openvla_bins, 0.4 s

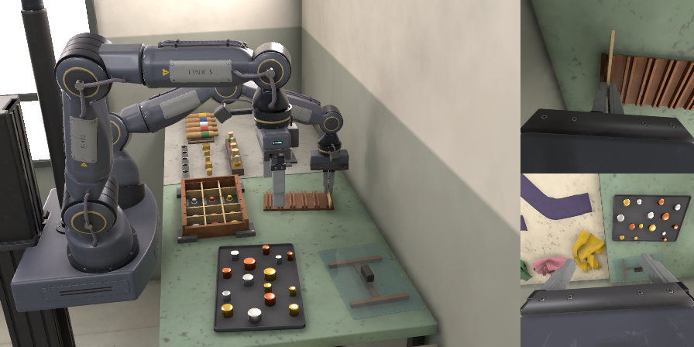R 24 21 1067, 3 90 43, -13 -42 90, 110. L 205 47 1744, 3 90 43, -100 2 3, 3. Base. Camera 840, -3 -90 -43

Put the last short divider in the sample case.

128 128 128 128 128 128 255 108 95 111 129 146 137 0 128 128 128
